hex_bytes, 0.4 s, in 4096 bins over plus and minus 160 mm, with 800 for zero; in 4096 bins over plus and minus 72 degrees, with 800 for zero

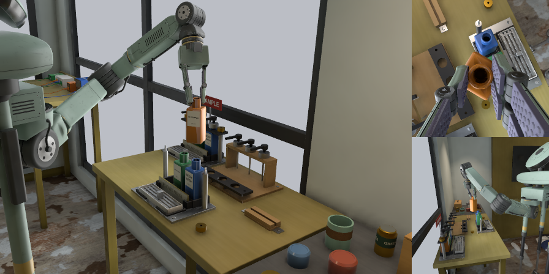R -22 256 1130, 9 90 -42, -98 1 -19, 24. Camera 545, 1 32 95, 100 -2 0

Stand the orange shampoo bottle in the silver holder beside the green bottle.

734A2A7BB6EA801A4DDFF
